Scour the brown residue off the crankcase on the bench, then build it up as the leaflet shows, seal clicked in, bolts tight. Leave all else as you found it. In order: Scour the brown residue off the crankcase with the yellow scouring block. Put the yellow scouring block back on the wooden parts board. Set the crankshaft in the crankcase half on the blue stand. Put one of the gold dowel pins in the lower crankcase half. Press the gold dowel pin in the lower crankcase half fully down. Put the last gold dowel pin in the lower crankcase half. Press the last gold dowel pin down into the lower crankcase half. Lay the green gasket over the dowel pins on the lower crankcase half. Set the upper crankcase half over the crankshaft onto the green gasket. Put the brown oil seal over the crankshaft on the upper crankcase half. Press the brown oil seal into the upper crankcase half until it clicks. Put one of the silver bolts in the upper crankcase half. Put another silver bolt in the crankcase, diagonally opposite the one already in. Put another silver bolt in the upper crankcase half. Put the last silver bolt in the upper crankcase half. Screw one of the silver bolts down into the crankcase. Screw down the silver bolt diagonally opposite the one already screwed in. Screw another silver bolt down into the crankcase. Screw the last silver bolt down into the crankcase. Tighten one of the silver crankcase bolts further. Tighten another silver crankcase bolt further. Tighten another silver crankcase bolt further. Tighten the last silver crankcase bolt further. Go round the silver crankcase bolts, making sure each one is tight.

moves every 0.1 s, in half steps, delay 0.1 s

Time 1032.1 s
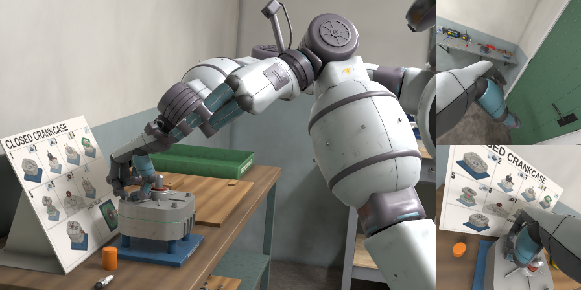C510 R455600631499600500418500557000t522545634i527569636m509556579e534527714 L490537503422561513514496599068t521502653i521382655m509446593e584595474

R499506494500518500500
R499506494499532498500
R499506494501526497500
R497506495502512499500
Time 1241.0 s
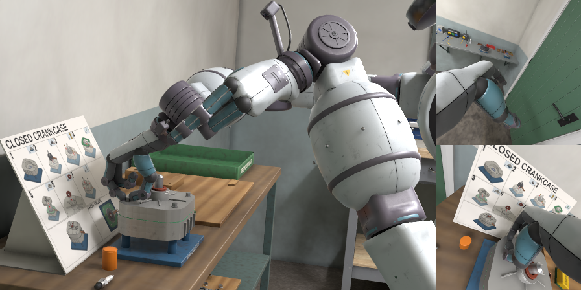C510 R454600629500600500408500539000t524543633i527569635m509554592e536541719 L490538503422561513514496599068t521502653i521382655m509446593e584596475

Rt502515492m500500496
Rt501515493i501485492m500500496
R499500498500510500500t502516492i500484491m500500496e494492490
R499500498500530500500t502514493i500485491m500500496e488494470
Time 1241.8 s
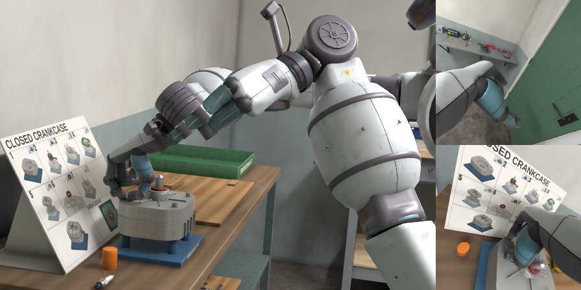C510 R454600629500600500416500554000t522545633i527569636m509554581e534540714 L490538503422561513514496599068t521502653i521382655m509446593e584596475

R501502502500502500500
hold
hold
R501502502500520500500
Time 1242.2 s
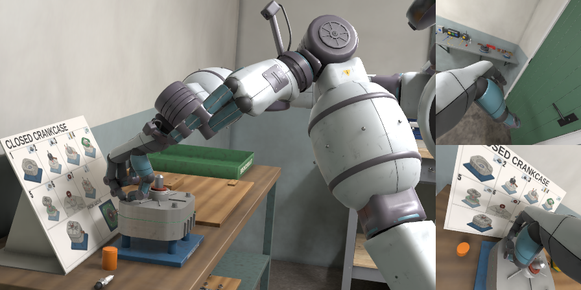C510 R454600629500600500417500555000t522545633i527569636m509555579e534540714 L490537503422561513514496599068t521502653i521382655m509446593e584596475

R501500502500536500500
R501500502500530500500
hold
R501500502502504499500
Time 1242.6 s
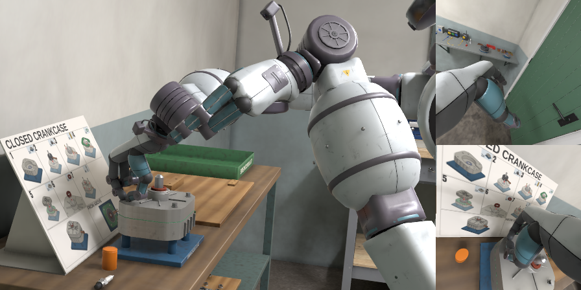C510 R454600629500600500427500568000t522544633i527569636m509555579e533542710 L490538503422561513514496599068t521502653i521382655m509446593e584596475

hold
hold
R501502502500520500500
R501502502500536500500e490504466
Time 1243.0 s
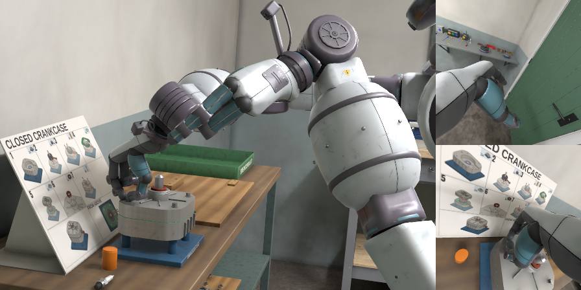C510 R454600629501600500428500569000t522544633i527569636m509555579e532542709 L490537503422561513514496599068t521502653i521382655m509446593e584596475

R501502502500530500500
R501502502500514500500
hold
hold
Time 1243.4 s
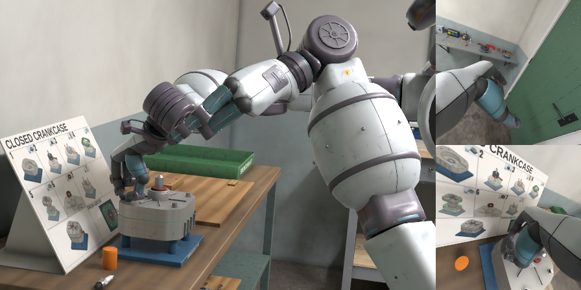C510 R454600629500600500440500580000t522544633i527569636m509555579e531542704 L490538503422561513514496599068t521502653i521382655m509446593e584596475

hold
R501502502502520499500e493478479
R501502502502536499500e489462463
R501502502502532499500
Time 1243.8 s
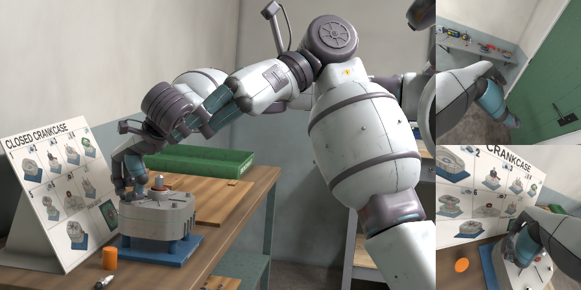C510 R454600629500600500444500583000t522544633i527569636m509555579e531541703 L490537503422561513514496599068t521502653i521382655m509446593e584596475

hold
Rt508517491
hold
hold
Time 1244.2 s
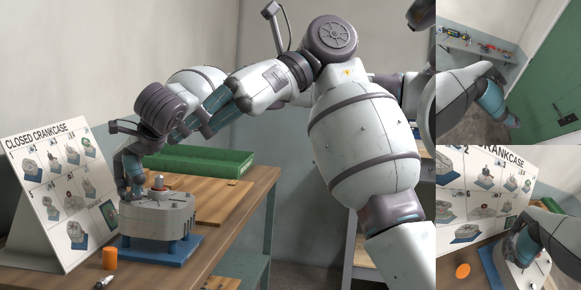C510 R454600629500600501456500590000t521544633i527569636m509555579e529538699 L490537503422561513514496599068t521502653i521382655m509446593e584596475

R500500500
hold
hold
hold
R500500500500500500500
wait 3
Rt506512494i502488493
Rt502504498i501496498
Rt500499500i500501500
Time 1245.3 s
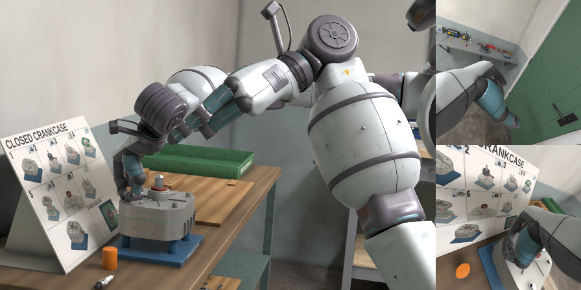C510 R454600629500600501455500589000t521544633i527569636m509555579e529538699 L490537503422561513514496599068t521502653i521382655m509446593e584596475

hold
Rt500498500i500502500
hold
Rt500496500i499504500
Rt501493500i499508499m500499505
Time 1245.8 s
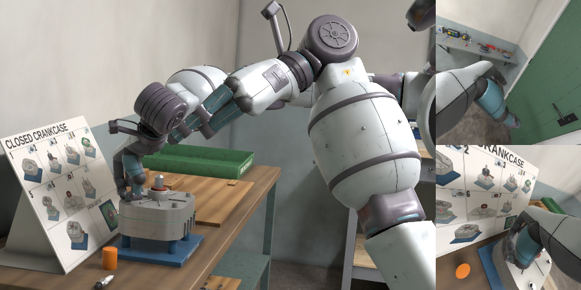C510 R454600629500600501455500590001t521542633i527571636m509555579e529538698 L490537503422561513514496599068t521502653i521382655m509446593e584596475

Rt502494500i499508499m500500507
Rt502497501m500500507
Rt502500501m500500507
R501500502m499499506e501492502
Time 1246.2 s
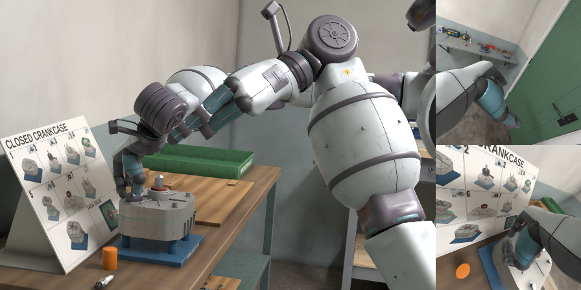C510 R454600629501600501456500590011t523536633i526579635m509555585e529538698 L490537503422561513514496599068t521502653i521382655m509446593e584596475

Rt501501500m499499505e501484502
Rm500500503
R501502502500502500500
hold
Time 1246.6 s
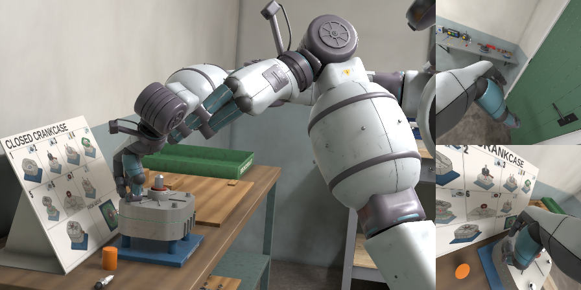C510 R454600629500600501455500590010t524537633i526579635m508554592e529536699 L490537503422561513514496599068t521502653i521382655m509446593e584596475

R500500500
hold
hold
R501498497e500484500
R501498497498476501500e504458519
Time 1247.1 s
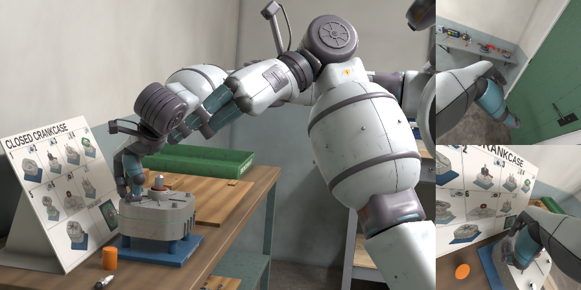C510 R454600629500600501456500590010t524537633i526579635m509554592e529536698 L490537503422561513514496599068t521502653i521382655m509446593e584596475

R499498498498442501500
R499496503498416501500
R500500504498408501500
R499500503498432501500
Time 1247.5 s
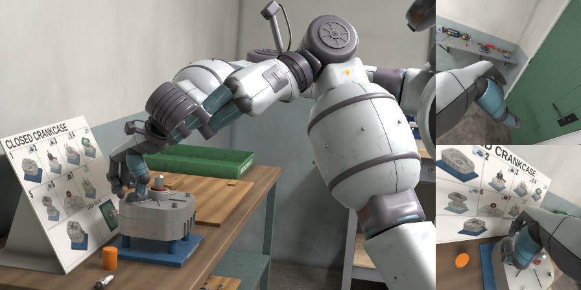C510 R454599628500600501429500571010t524537633i526579635m509554592e532530707 L490537503422561513514496599068t521502653i521382655m509446593e584596475

R498502501498474501500
R499502498497500499500
hold
R500500500500502500500
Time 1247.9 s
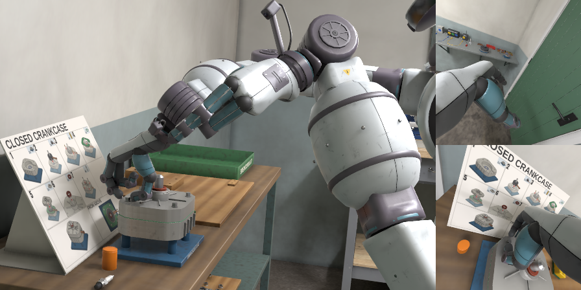C510 R454600629500600500413500549010t524537633i526579635m509554592e534530715 L490537503422561513514496599068t521502653i521382655m509446593e584596475

hold
hold
R499500503500502500500t500502500i500498500
R499502503t500504500i501495500
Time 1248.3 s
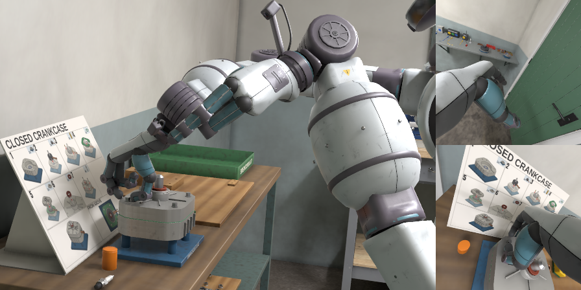C510 R454600629500600500413500550010t524537633i526579635m509554592e534530715 L490537503422561513514496599068t521502653i521382655m509446593e584596475

R498502501500502500500t500504500
R500502500500502500500t500503500i501495500
R500500500t500503500i500495500
R500500500500506500500i500495500
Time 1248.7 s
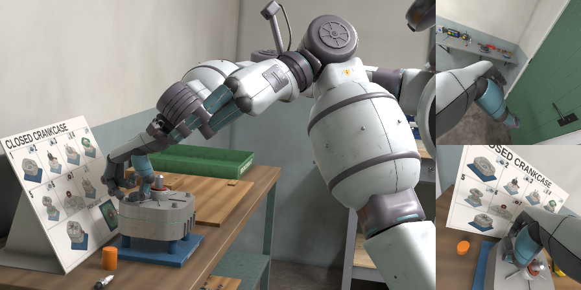C510 R454600629500600500414500551003t524541633i527574635m509554592e534530715 L490537503422561513514496599068t521502653i521382655m509446593e584596475

R500498500500522500500t500503500i500495500
R500500500500536500500t500498499i501495500
R500500500500528500500i501495500
Rt500507496i501494496m500500499
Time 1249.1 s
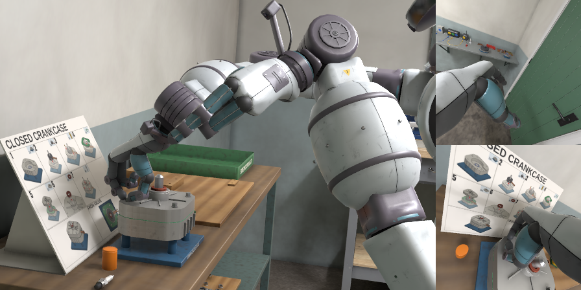C510 R454600629500600499422500562000t524542634i527569636m509554592e533531711 L490537503422561513514496599068t521502653i521382655m509446593e584596475

Rt502516493i503488492m500500496
Rt503522490i504483488
Rm500500496
R499502498500510500500t502521489i499482488m500500496e496496489
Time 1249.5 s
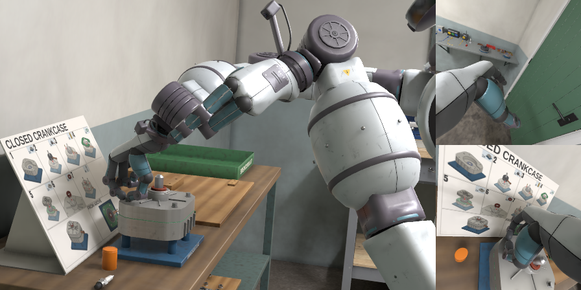C510 R454600629500600499425500566000t525543633i532567635m509554589e532532710 L490537503422561513514496599068t521502653i521382655m509446593e584596475

R503502501502530499500i503481487m500500496e491500468
R504502500502534499500t505522489m500500496
Rm500500496
R503504501500506500500
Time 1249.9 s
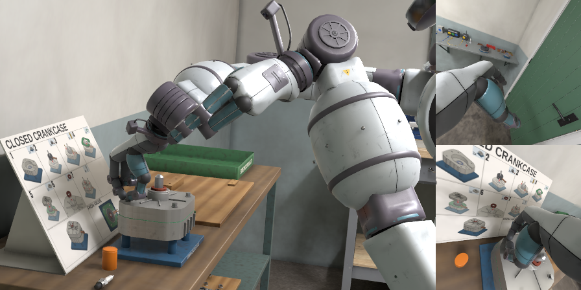C510 R453599629500600500435500576000t522544633i528568636m509554585e531532705 L490537503422561513514496599068t521502653i521382655m509446593e584596475

Rm500500496
R504504503
R504504503499504498500
R504504503499520498500m500501498
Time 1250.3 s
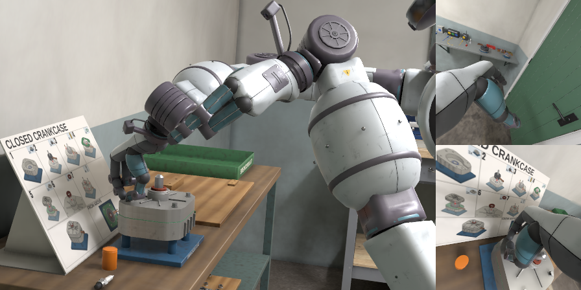C510 R454599629499600500437500578000t522544633i528568636m509555580e531532705 L490537503422561513514496599068t521502653i521382655m509446593e584596475

R505504502500534500500
R504504500502530499500
hold
hold
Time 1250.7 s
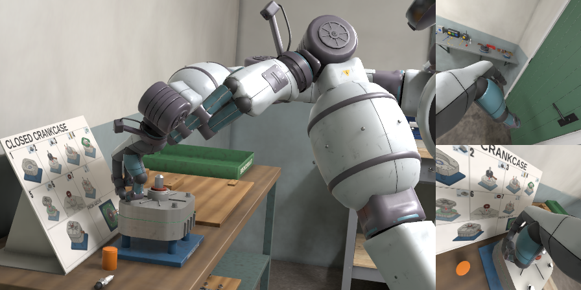C510 R454599629500600500451500587000t521544633i528568636m509556578e530534700 L490538503422561513514496599068t521502653i521382655m509446593e584596475

R506506503500520500500e495474478
R506506503500536500500e492460461
R505506502500532500500
Rt509521489
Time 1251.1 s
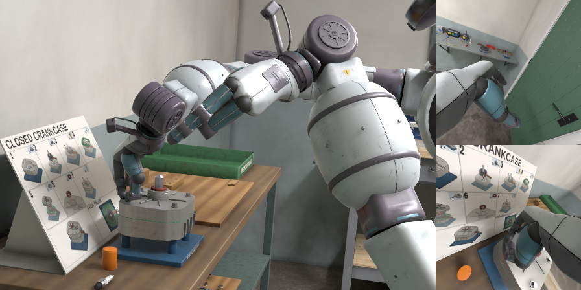C510 R453599629499600500463500593000t520544633i528568636m509556578e529529696 L490537503422561513513496599068t521502653i521382655m509446593e584596475

R506506503
hold
hold
R500500500500500500500
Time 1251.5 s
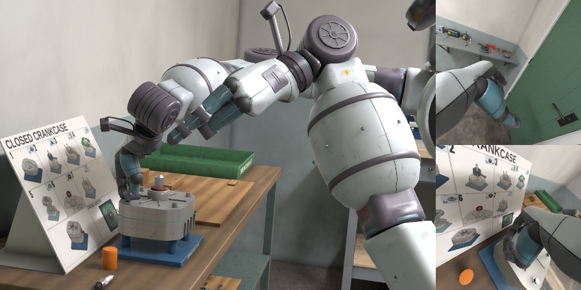C510 R453599629499600499468500595000t519544633i528568636m509556578e529529694 L490538503422561513514496599068t521502653i521382655m509446593e584596475

Rt511521488
R501500502
hold
R500500500500500500500
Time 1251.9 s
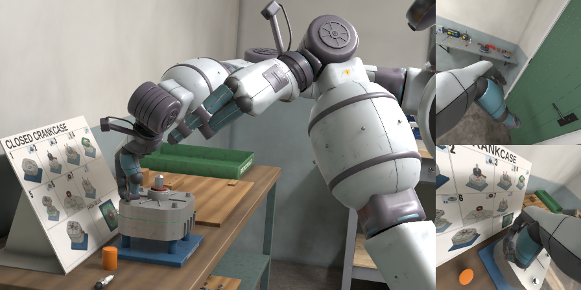C510 R453599629499600499468500595000t521544633i528568636m509556578e529529694 L490537503422561513514496599068t521502653i521382655m509446593e584596475

hold
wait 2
Rt506516492i502486491
Rt502505498i501495498
Rt499499500i498501500
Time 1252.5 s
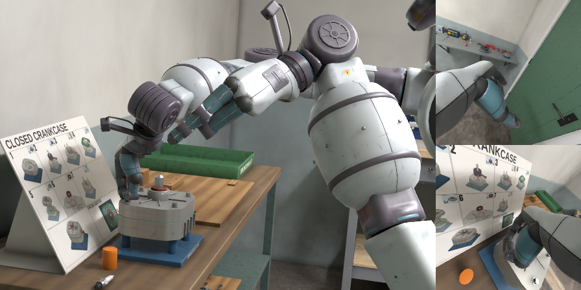C510 R454599629499600500468500595000t522544633i530568636m509556578e529529694 L490537503422561513514496599068t521502653i521382655m509446593e584596475

hold
Rt499497500i498506502
Rt500497500i499505502
Rt500496500i499507502
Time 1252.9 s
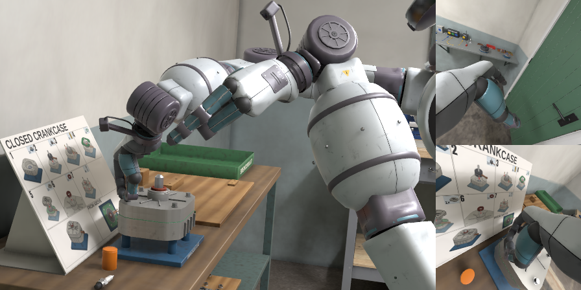C510 R453599628499600500468500595000t522543633i528566635m509556578e529529694 L490538503422561513514496599068t521502653i521382655m509446593e584596475

Rt501493500i498514501m500499505
Rt501493500i497517500m500498509
Rt502496500i499508499m500498509
Rt501500500i499501499m500500508
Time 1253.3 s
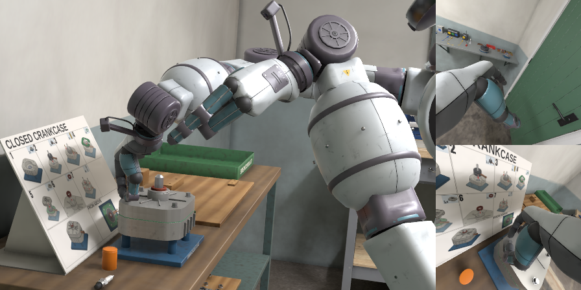C510 R453599629499600500468500595009t522537633i527579636m509554583e529529694 L490537503422561513514496599068t521502653i521382655m509446593e584596475

Rt501502500i500497500m500501506
hold
Rm500500503
hold
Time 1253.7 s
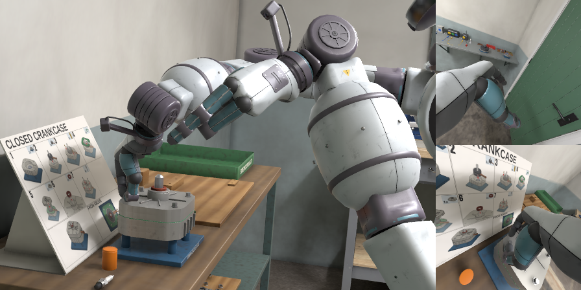C510 R453599629499600499468500595010t524537633i526580635m509554591e529529694 L490537503422561513514496599068t521502653i521382655m509446593e584596475

R504502503
R506504503501502497500
hold
hold
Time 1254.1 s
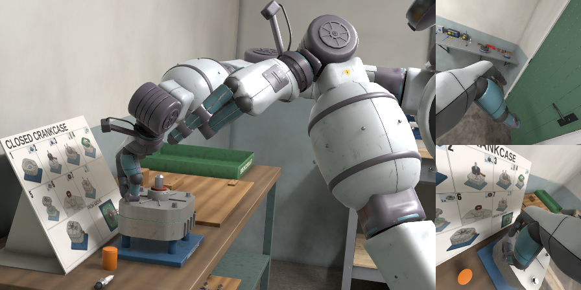C510 R454600629500600500468500595009t524538633i526579635m509554593e529529695 L490537503422561513514496599068t521502653i521382655m509446593e584596475

hold
R500478500e503472501
R500454500e505440497
R500428500e507436501
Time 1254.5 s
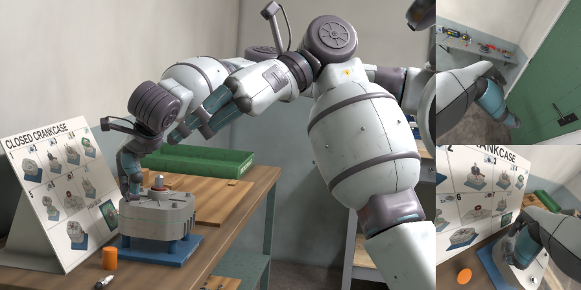C510 R454597629500600500469500595009t524538633i526579635m509554593e529528694 L490538503422561513514496599068t521502653i521382655m509446593e584596475

R505424502500498500500e509430500
R507440505500492500500e511434508
R511458508500482500500e513442520
R513486507500472500500
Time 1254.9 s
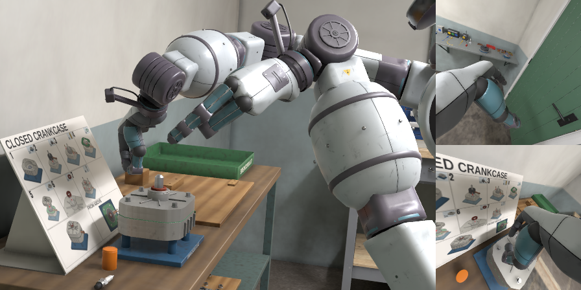C510 R455584629500600500465500594009t524538633i526579635m509554593e531513695 L490537503422561513514496599068t521502653i521382655m509446593e584596475

R508488507500466500500
R507496505500464500500
R507496505500464500500
R510496506500464500500
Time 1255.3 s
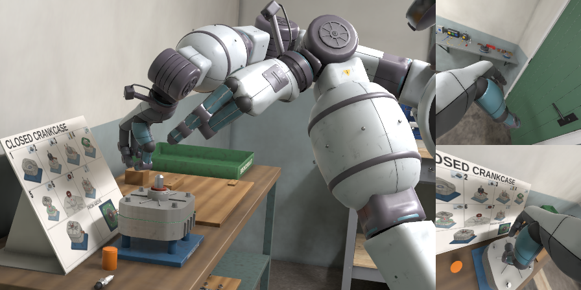C510 R457582631500600500444500583009t524538633i526579635m509554593e533509702 L490537503422561513514496599068t521502653i521382655m509446593e584596475

R510496506498462501500
R512498505498462501500
R511500508499464498500
R511500508499464498500
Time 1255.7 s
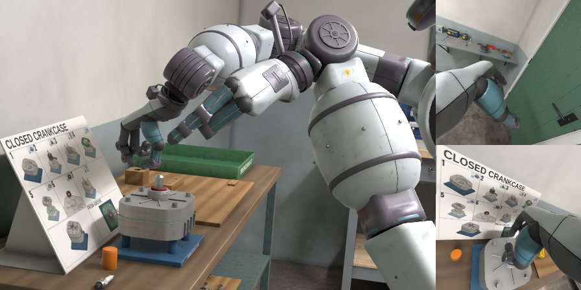C510 R459581632499600500424499565009t524538633i526579635m509554593e536508711 L490537503422561513514496599068t521502653i521382655m509446593e584596475

R511500508500462500500
R512500509498462501500
R514500508498464501500
R513500507498464501500
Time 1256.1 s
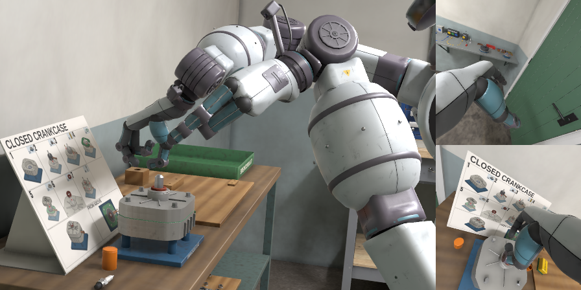C510 R462581633500600500410500543009t524538633i526579635m509554593e540508721 L490537503422561513514496599068t521502653i521382655m509446593e584596475

R512500505500462500500
R511500508499462498500e521504546
R513500507499462498500e522504543
R511500508498464501500e523504542
